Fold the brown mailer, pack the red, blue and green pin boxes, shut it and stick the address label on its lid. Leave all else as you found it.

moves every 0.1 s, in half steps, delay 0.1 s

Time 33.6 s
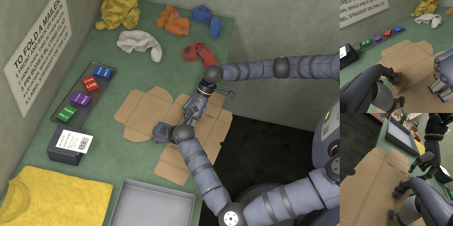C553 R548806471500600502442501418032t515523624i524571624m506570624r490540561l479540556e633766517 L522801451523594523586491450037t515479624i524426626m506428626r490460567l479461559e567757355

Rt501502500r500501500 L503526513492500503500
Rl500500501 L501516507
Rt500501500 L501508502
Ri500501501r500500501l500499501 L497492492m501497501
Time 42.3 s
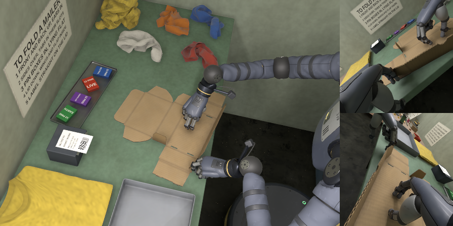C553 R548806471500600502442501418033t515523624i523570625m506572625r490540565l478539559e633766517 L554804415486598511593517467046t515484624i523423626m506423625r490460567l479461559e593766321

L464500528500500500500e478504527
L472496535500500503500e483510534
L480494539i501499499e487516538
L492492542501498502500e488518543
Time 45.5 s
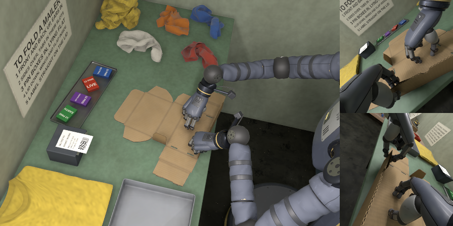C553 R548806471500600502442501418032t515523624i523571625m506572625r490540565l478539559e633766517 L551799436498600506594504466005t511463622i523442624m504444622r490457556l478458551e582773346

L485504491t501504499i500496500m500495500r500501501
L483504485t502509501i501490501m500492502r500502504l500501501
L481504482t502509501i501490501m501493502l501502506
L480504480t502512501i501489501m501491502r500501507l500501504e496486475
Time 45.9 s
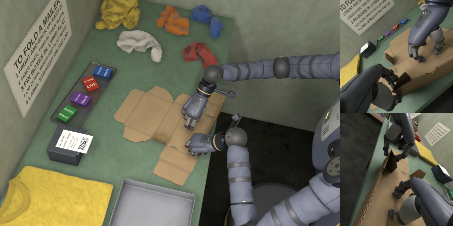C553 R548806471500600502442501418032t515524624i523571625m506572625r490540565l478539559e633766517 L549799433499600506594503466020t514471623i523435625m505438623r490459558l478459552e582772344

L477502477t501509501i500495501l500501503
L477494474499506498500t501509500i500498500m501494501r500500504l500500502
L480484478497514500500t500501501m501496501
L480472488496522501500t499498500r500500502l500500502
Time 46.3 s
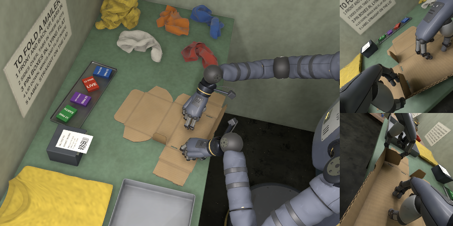C553 R548806471500600502442501418032t515523624i523570625m506572625r490540565l478539559e633766517 L545797427499600505592503461039t516482624i524428625m506429625r490459564l478460557e581767337

L480464498494528499500m500499500l500500502
L479462506493530498500
L481468512494526499500t500499500
L489484509497514500500
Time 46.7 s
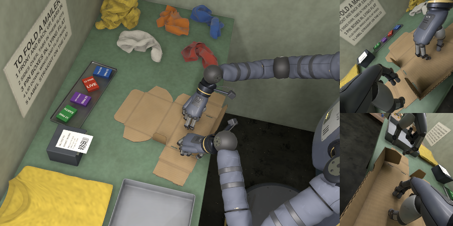C553 R548806471500600502442501418033t515523624i523570625m506572625r490540565l478539559e633766517 L542790427500600501583501444037t515479624i524428625m506428625r490459566l478460559e577762335

Ll501501501
L496502501
hold
R505530506 L495502504499502498500
R504520505 L499504511497512500500
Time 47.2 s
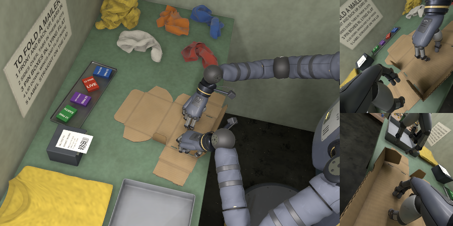C553 R548806471500600502442501418033t515523624i523570625m506572625r490540565l478539559e633766517 L541788427500600501581501441036t515479624i524428625m506428625r490460566l479461560e575760336

R502506503502504496500 L498504520497522500500
R504484502502512499500t500497500i501503501m500502501 L499502524500530500500
R505460503500522500500t500495500i501505501m500504501r500500501 L500500526500534500500
R509438505498530501500t500494500i500505500m500505500l500500501 L503500526499536498500
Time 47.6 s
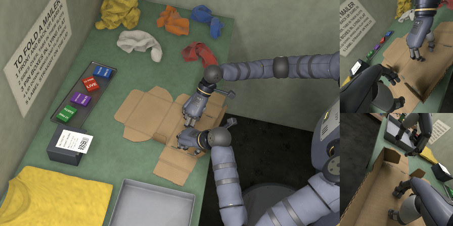C553 R548805471501600502439502421034t515522625i524572626m506572625r490540565l478539559e634766518 L540789431500600499571500430036t515479624i524428625m506428625r490460566l479461560e574759337

R517436509498534501500 L504500528499536498500
R527446515500534503500 L502500529500536500500
R535458516498536504500i500501500m500501500e536498530 L501500527500536500500
R545474505497536502500e543506522 L501500527499534498500
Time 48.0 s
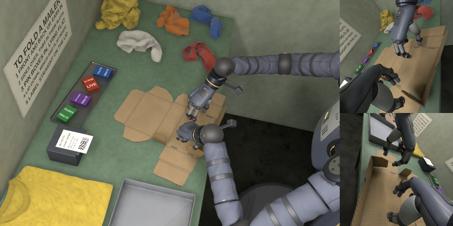C553 R552792473500600501422500437045t514517625i524577626m506577625r490540566l478539560e638765522 L541789437500600498550498413036t515479624i524428625m506428625r490460566l479461560e571757340

R551488493497534502500 L501500527499534498500
R553498486498534504500 L503502526499536498500
R553502486498536504500 L503502526500536500500
R553502489498536504500 L502502529500536500500
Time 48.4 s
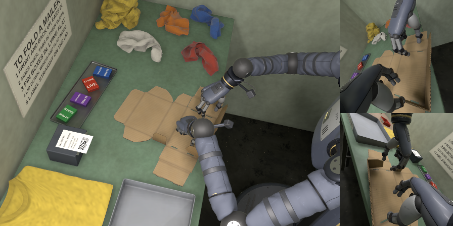C553 R564788472496600499407496464046t514516625i524577626m506577625r490540566l478539560e650770525 L541789443501600497521497402036t515479624i524428625m506428625r490460566l479461560e567755348

R552500492498536504500 L505508532498536501500
R552502495498536504500 L511526537498536501500
R550504499497534502500 L516546540500534500500
R548506503497534502500 L513562533500530500500
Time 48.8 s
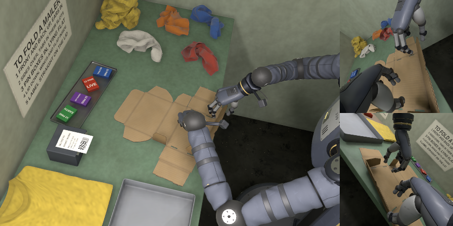C553 R573788471493600499401492487046t514516625i524577626m506577625r490540566l478539560e657774523 L542791450500600496497496400036t515479624i524428625m506428625r490460566l479461560e565755354

R546506507498536504500 L509568521500524500500
R543506509498536504500 L506554508500514500500
R540506515498534504500 L503538500500506500500
R536506517500534503500 L499526496
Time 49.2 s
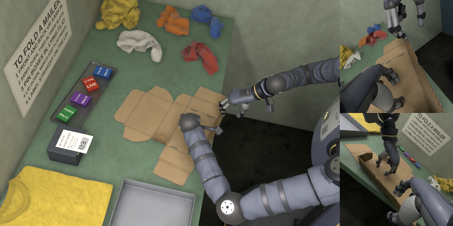C553 R583789473489599499402489515046t514516625i524577626m506577625r490540566l478539560e666779520 L544804455500600496479496402036t515479624i524428625m506428625r490460566l479461560e567759361

R534508521500536503500 L498524494
R527514525498532504500e532510493 L498530491
R521522530498528504500e536504500 L497532490i500498501m500498501
R516534533501518504500e546494510 L498534491
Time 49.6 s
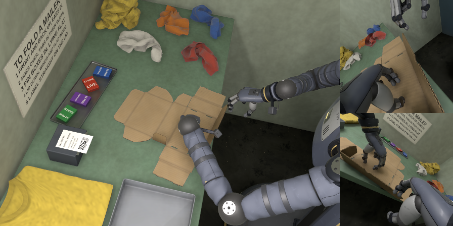C553 R592791478485599501410486542046t514516625i524577626m506577625r490540566l478539560e676781518 L544806455499600498478498402035t515479624i524429624m506429624r490460566l479461560e568760361

R510546533502508503500 Li500497501m500497501
R503552526502502503500 Li500497502
R498548520 Lm501497502
R496530511 Li500496502m501496502
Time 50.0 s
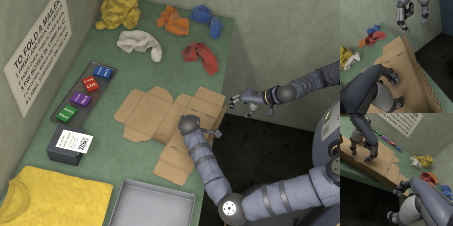C553 R594800484482598503413483547046t514516625i524577626m506577625r490540566l478539560e684779520 L545806455499600498478498402035t515479624i524429624m506429624r490460566l479461560e568760361

L497534490
Li500495502
Li500495502
Li500494502m500496502
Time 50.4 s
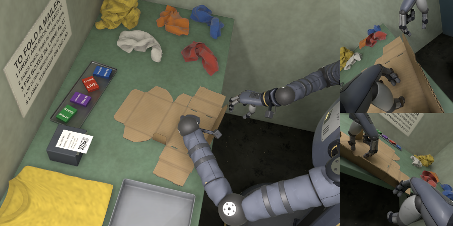C553 R594803485482598503413483547046t514516625i524577626m506577625r490540566l478539560e687779521 L544806455500600499478499402035t515479624i524429625m506428625r490460566l479461560e568760361

Lt501500500
R493502501
R490502503 Li500493501m500496501
Lt499500500
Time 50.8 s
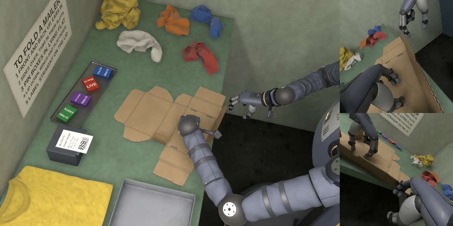C553 R594803485482598503413483547046t514516625i524577626m506577625r490540566l478539560e686779520 L544806455500600500478500402035t515479624i524429626m506428625r490460566l479461560e568760361

hold
Li500493501
hold
R492504503 Li500493501
R482504506
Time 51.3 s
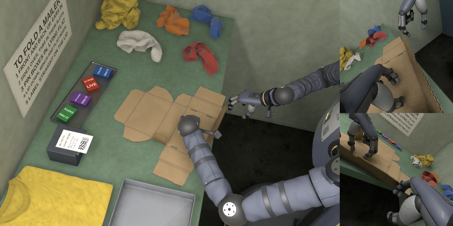C553 R593803485482598503413483547046t514516625i524577626m506577625r490540566l478539560e686779520 L544806455500600499478499402036t515478624i523429625m506427625r490460566l479461560e568760361

R469506512 Li500493501
R461506515
R455506517 Li501492502
R453504514
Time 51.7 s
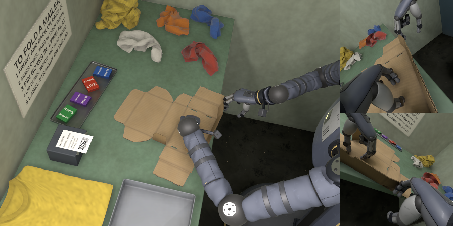C553 R587804488482598503413483547045t514516625i524577626m506577625r490540566l478539560e682779520 L544806455500600499478499402036t515478624i523428625m506427625r490460566l479461560e568760361

R452502510 Lt499501501
R453498501e458506492
R455494492501502502500i500501499e457508488
R461492480i500502499 Lt499502500
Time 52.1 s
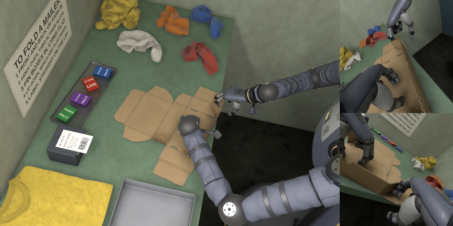C553 R577803488482598504414482547045t514516625i523576625m506577625r490540566l478539560e672781518 L544806455500600499478499402035t515478625i524428625m506427625r490460566l479461560e568760361

R466490473501504502500
R473488465500506500500i501502500 Li501491501
R477488464499508498500t501502500i501499501m500498500 Lt499502500
R482492471499508496500t501505500 Lm500498502
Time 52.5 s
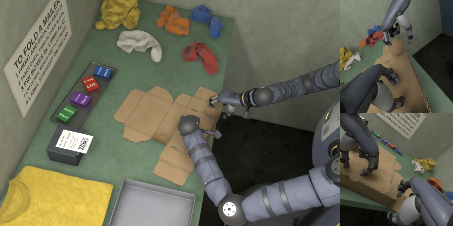C553 R572800482481598505416481550046t514516625i524577625m506577625r490540566l478539560e666784513 L544806455500600499478499402036t515478625i524428625m506427625r490460566l479461560e568760361

R487496480497504492500t501511498i500496500m500495499r500500498l501500498
R489498489497500492500t501521496i499491499m500491498r500500497
R489500499495498494500t501519495i499490498m500491497l501500497
R488500501495498494500t502516495i499491498m500493498r500500497 Lt499502500
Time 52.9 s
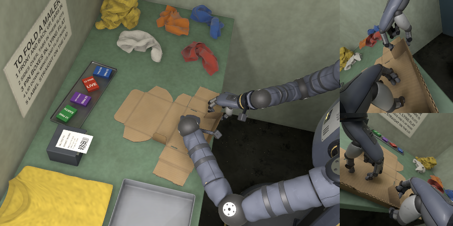C553 R571799477486599503416486553026t515529623i523572625m506570624r491540563l479539558e659785507 L544806455499600499478499402036t515478624i524429625m506427625r490460566l479461560e568760361

R487500503495498494500t501503499i500497499m500500501r500500497l500500498
R487500500496498495500t501504500i500496500m500498501l500500498 Lt499502500i500490502
R489500499496496495500t502507499i500495500m500496500r499500497l500500498
R490502497498496494500t503516495i499492498m500492497l500501498
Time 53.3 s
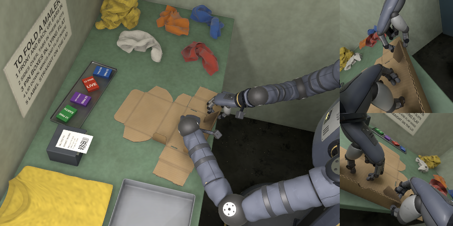C553 R569799477490599500415491552018t514533622i523566624m506565624r491540560l479540555e657785507 L544806455499600499478499402036t515479624i524429625m506428625r490460566l479461560e568760361

R492502496498494494500t504519493i499492497m499493497r500501497l500501498 Lt500499500i501489501
R493502495496494495500t504520492i499491497m499494498l500501498
R492502496498496497500t506520490i499492497m500495498l500501498
R492502496499498498500t506519491r500501499 Lt501499500i501489501m500498501
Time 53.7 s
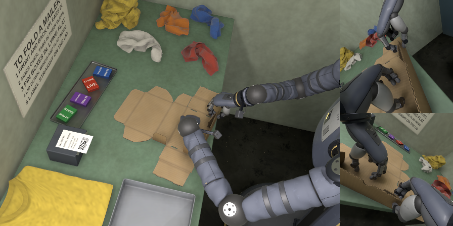C553 R570799476494600498413496548001t513541620i522558622m506557621r490541557l478541552e655784507 L544806455499600500478499402037t514480624i524428625m506427625r490460566l479461560e568760361

R493500495499498498500t507522490i499491498m500491498l500501499
R493500495m499491497r499501499
R495500494t507522490i499490497m499489496r499501499 Lt501498500
Rt508524489i499489497m499488495r499501499
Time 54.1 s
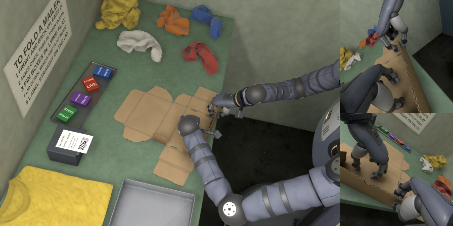C553 R570799476495600498412496548000t513542620i522557623m505556622r490542556l478542551e655784507 L544806455499600499478499402037t515480624i524428625m506427625r490460566l479461560e568760361

Li501489502
Rt508523490
R495504497t506517493i500492497m501491496
R494504499t502506498i500498499m501497499
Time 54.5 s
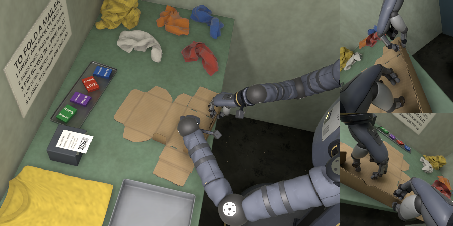C553 R570799476495600498412496548000t512541622i522557624m504556622r489542556l478542551e655784507 L544806455500600499478499402036t515479624i524428625m506427625r490460566l479461560e568760361

R494504502t500501499i499500500m500500499
R494504505t500499499i499502500m499502500
R493504508t500502499i500500499m499500500 Li501489501m500499501
R497504515t501501499i500501500m500501500 Li501489501
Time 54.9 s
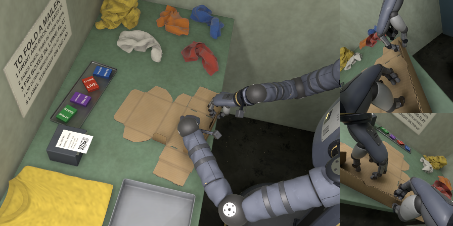C553 R569799476495600497412496548005t512538622i522559624m505557622r489542556l478542551e655784507 L544806455500600500478500402036t515478624i524428626m506427625r490460566l479461560e568760361

R499504521t501497499i500505500m500505500r500500501e509492518 L499534496
R499504528t501489501i501511501m501509502r501497503l500500503 Lm500500501
R501504530t501489501i502511501m501507502r500498506l501498505
R503504533t502486502i502511501m501509502r500499504l500499503 Lm500500501
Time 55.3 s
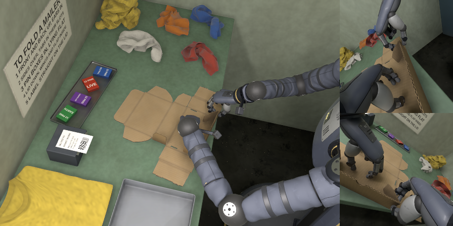C553 R570799480495600498412496548020t514530623i522567624m505563623r490541558l478542553e656783510 L544806455500600499478499402036t515478624i524428625m506427625r490460566l479461560e568760361

R504502540499498498500t502488501i501506501r500500503l501498504 Lt501500500m500500501
R498502555499496496500t501494501i500501501m500506501r500500502
R486502570499494493500t500500501i500498500r500500502l501499503 Lt500501500
R465502581499490488500t500503500i500498500r500500502 Lm500501501
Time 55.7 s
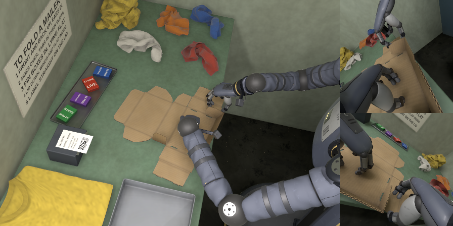C553 R571799490497600497411498546039t515518624i524573626m506571625r490540563l479539557e660781515 L544806455500600499478499402036t515478624i524428625m506427625r490460566l479461560e568760361

R443502583499488488500r500500502l500500502
R428506577499488488500m501500500r500500502
R423512568499488488500r500500502 L499534493
R430520553499490488500
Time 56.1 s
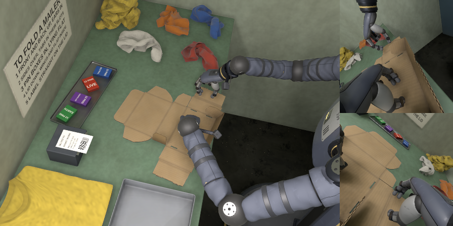C553 R559799507506600496408507538036t515521624i524572625m506572625r490540565l478539560e654774522 L544806455499600499478499402036t515479624i524428625m506428625r490460566l479461560e568760361

R443526537500492490500
R465522520499494496500
Li500488501
hold
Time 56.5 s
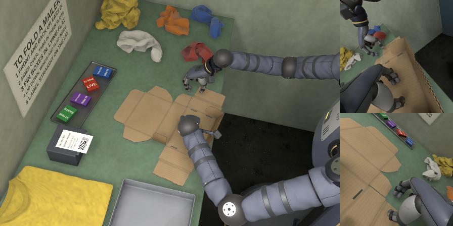C553 R549803513512599496406512532036t516521624i524572625m507572625r490540566l478539560e644770521 L544806455500600499478499402036t515479624i524428625m506427625r490460566l479461560e568760361

hold
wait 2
R497506502 Lm500501501
Li501488502
hold
